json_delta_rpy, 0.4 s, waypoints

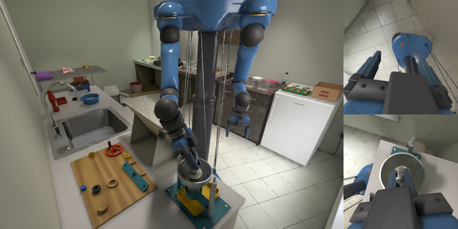R 642 -8 211, 9 47 -88, 98 -20 0, 15. L 227 205 77, 10 0 -99, 0 -100 0, 94. Base. Camera 1078 6 634, -87 -19 -46, -21 98 -2

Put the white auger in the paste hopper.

{"right": {"position": {"x": -0.6, "y": -0.3, "z": -8.4}, "grip": 0.10}, "base": {"forward": -0.1, "left": -0.1, "turn_left": 0.0}}
